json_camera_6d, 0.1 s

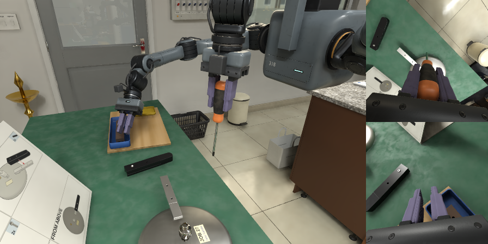R -224 32 842, -18 94 -29, -97 -11 22, 19. L 88 -45 533, -5 90 44, 81 29 -52, 30. Base. Camera 499, 0 -89 -45
{"right": {"position": [-0.224, 0.032, 0.842], "rotation": [-0.178, -0.318, -0.931, -0.968, -0.113, 0.223], "gripper": 0.019}, "left": {"position": [0.088, -0.045, 0.533], "rotation": [0.590, -0.327, 0.738, 0.806, 0.291, -0.516], "gripper": 0.030}, "base": [0.000, 0.000, 0.000]}

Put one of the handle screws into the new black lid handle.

{"right": {"position": [-0.245, 0.010, 0.889], "rotation": [-0.177, -0.318, -0.931, -0.969, -0.111, 0.222], "gripper": 0.019}, "left": {"position": [0.088, -0.045, 0.533], "rotation": [0.590, -0.327, 0.738, 0.806, 0.290, -0.516], "gripper": 0.000}, "base": [0.000, 0.000, 0.000]}
